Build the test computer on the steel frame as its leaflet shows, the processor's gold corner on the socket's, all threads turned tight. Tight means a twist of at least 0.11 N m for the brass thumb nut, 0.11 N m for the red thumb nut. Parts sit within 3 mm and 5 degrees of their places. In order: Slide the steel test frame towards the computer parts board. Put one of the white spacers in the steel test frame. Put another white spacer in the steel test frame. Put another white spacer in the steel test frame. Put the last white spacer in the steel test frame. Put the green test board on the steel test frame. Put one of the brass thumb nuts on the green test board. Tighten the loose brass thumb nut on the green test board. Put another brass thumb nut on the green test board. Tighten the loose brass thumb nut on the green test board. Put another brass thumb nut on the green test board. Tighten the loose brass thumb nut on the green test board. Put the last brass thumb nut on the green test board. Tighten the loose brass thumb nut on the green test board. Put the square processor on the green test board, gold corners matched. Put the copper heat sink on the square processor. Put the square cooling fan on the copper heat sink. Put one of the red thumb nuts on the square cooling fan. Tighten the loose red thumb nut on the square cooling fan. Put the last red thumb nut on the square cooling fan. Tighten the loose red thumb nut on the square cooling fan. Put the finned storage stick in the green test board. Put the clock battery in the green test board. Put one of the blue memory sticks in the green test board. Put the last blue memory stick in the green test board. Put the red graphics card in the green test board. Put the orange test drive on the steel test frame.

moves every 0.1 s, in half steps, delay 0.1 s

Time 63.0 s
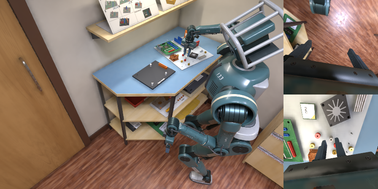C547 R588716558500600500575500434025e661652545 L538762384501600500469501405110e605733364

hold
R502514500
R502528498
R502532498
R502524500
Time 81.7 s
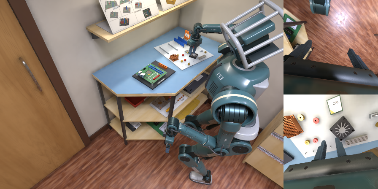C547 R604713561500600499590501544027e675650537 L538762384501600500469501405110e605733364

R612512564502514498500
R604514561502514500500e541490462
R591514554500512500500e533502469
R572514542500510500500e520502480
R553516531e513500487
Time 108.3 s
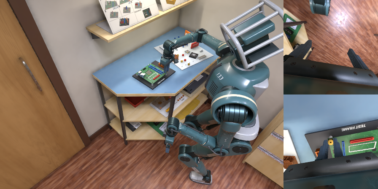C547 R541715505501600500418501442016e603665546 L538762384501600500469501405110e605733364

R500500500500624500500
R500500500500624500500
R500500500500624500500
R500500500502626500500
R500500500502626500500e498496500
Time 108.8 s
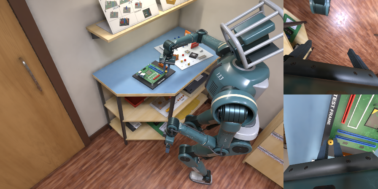C547 R541715505501600500412501547016e603666546 L538762384501600500469501405110e605733364

R498500500500626502500
R498500500500624502500
R498500500500624502500
R498500500500624500500
R498500502502626500500
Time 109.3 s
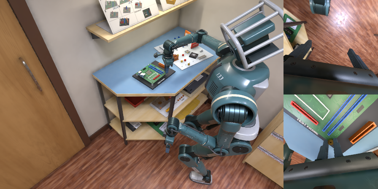C547 R541715505501600500503500600016e603667546 L538762384501600500469501405110e605733364

R498500502502626502500
R498500502502624502500
R498500502500624502500
R498500502500626500500e500500500
R498500502500624500500
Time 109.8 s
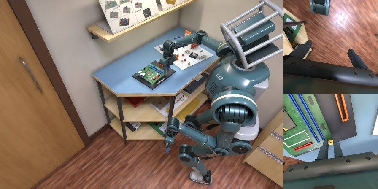C547 R541715505501600500591499541016e603668546 L538762384501600500469501405110e605733364

R500500502502624500500
R500500502502618500500
R500500502502604500500
R500500502500564500500
R500500502500526500500
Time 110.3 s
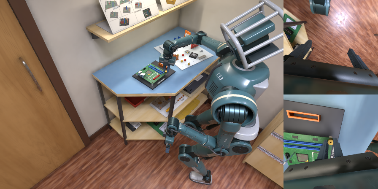C547 R541715505501600500589499455016e603669546 L538762384501600500469501405110e605733364

hold
hold
R500500502500474500510
R500500502500446500508
R500500502502414500500
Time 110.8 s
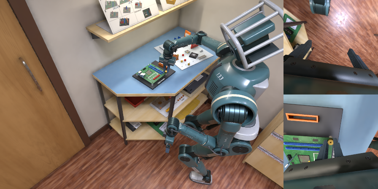C547 R541715505501600500594499466024e603669546 L538762384501600500469501405110e605733364

R500502500500392500500e498492500
R500500498500380500500
R500500500500378500500
R500500500500378500500
R500500500500376500500
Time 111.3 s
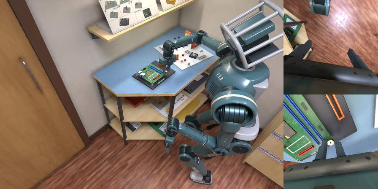C547 R541715505501600500584499554024e603668546 L538762384501600500469501405110e605733364

R500500500500378500500
R500500500500378498500e500490502
R500500500500378498500
R500500500500378500500
R500500500500376500500
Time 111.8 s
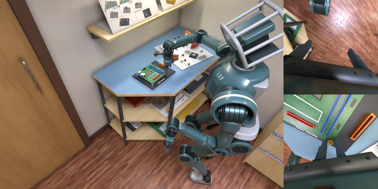C547 R541715505501600500491500600024e603667546 L538762384501600500469501405110e605733364

R500500500500376500500
R500500500500378500500
R500500500500378500500
R500500500500378500500
R500500500500376498500e500490502
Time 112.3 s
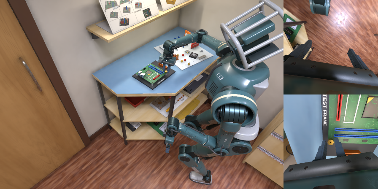C547 R541715505500600501404500527024e603666546 L538762384501600500469501405110e605733364

R500500500500378498500
R500498500500380500500
R500500500500376500500
R500500500500376500500
R500500500500378498500
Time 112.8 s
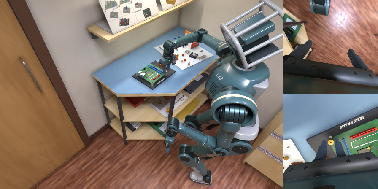C547 R541715505500600501432501427024e603665546 L538762384501600500469501405110e605733364

R500500500500386498500
R500500500500426500500
R500500500500470500500
hold
hold
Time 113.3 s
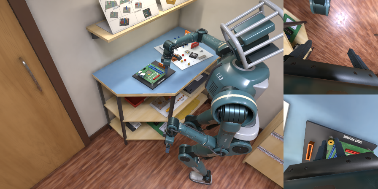C547 R541715505501600500481501402024e603665546 L538762384501600500469501405110e605733364

R500500500500524500485
R500500500500550500500
R500500500500584500500e502496502
R500500500500608500500
R500500500500622500500
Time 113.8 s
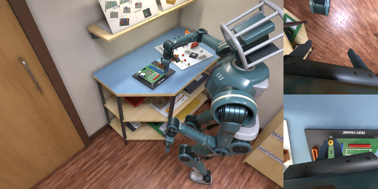C547 R541715505501600500441501419016e603665546 L538762384501600500469501405110e605733364

R500500500500624502500
R500500500500624502500
R500500500500626500500
R500500500500626500500
R500500500500626500500e500498500
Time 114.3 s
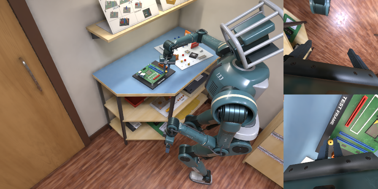C547 R541715505501600500404501527015e603666546 L538762384501600500469501405110e605733364

R500500500500626500500
R500500500500624500500
R500500500500624500500
R498500500502626500500
R498500500502626500500
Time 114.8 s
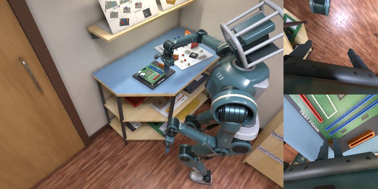C547 R541715505501600500482500598015e603667546 L538762384501600500469501405110e605733364

R498500500502620502500
R498500502502598502500
R498500502500574502500
R498500502500562500500e502498502
R498500502500558500500
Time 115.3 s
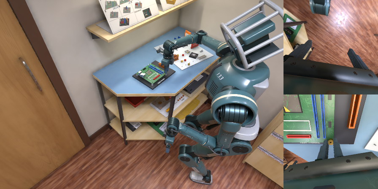C547 R541715505501600500559499581015e603668546 L538762384501600500469501405110e605733364

R500500500500496500500
hold
hold
hold
hold
R500500500500498500510
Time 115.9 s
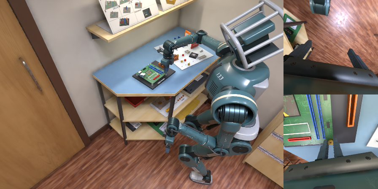C547 R541715505501600500558500581015e603668546 L538762384501600500469501405110e605733364

R500500500500498500508
hold
hold
hold
R502484500
R504466502
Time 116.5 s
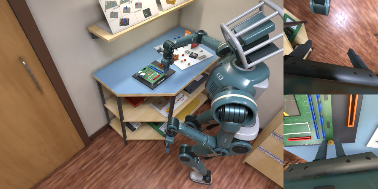C547 R541715505501600500557499582023e603668546 L538762384501600500469501405110e605733364

R519452512500490500500
R541450526500478500500
R568468546500456500500
R592492560500436500504
R604512567500424500500
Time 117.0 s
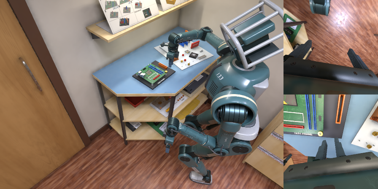C547 R554705513501600500531500595024e619663550 L538762384501600500469501405110e605733364

R605520569500420500500
R605526569500418498500
R604528567500420498500
R594530562500426500500
R579530551500436500500
